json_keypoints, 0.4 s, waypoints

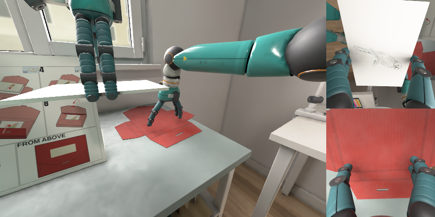R 638 -9 763, 16 12 -98, 58 -81 -1, 126, tips 0 -75 145, 12 74 146, -12 74 146. L 412 110 939, -1 0 -100, 92 39 -1, 126, tips 0 77 144, 12 -76 146, -12 -76 146. Base. Head 0 20. Camera 191 0 969, 94 0 -34, 0 -100 0
{"right": {"points": [618.4, -23.8, 880.7, 595.5, 50.3, 763.6, 680.2, -68.7, 762.8], "thumb": [0.0, -75.3, 145.1], "index": [11.5, 73.7, 146.5], "middle": [-11.5, 73.7, 146.4]}, "left": {"points": [413.4, 109.6, 1059.2, 479.5, 138.5, 938.6, 344.9, 81.8, 939.8], "thumb": [0.0, 77.4, 144.5], "index": [11.5, -75.8, 145.8], "middle": [-11.5, -75.8, 145.6]}, "base": [0.0, 0.0, 0.000], "head": [0.002, 0.348]}

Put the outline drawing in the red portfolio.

{"right": {"points": [619.6, -25.8, 870.6, 596.8, 48.3, 753.4, 681.4, -70.7, 752.7], "thumb": [0.0, -76.1, 145.1], "index": [11.5, 73.6, 146.5], "middle": [-11.5, 73.6, 146.5]}, "left": {"points": [413.4, 109.6, 1059.3, 477.2, 137.5, 938.7, 347.1, 82.7, 939.8], "thumb": [0.0, 66.7, 148.6], "index": [11.5, -66.7, 149.2], "middle": [-11.5, -67.9, 148.4]}, "base": [0.0, -0.1, 0.000]}
